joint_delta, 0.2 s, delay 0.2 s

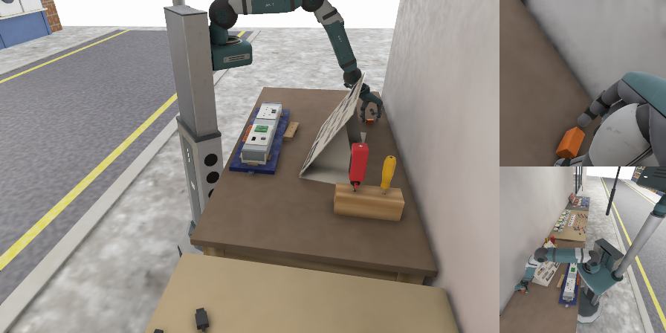R joints 29 76 78 -11 -6, 629 -301 24, -3 -6 -100, 91 -41 0, 29, tips 15 16 125, 15 77 126, 6 44 74. Torso joints 864. Base. Camera -498 -1303 688, 37 75 -54, 89 -46 -3

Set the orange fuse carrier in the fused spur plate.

R500501499499499493t500505500i500495500m500500501 B500500500
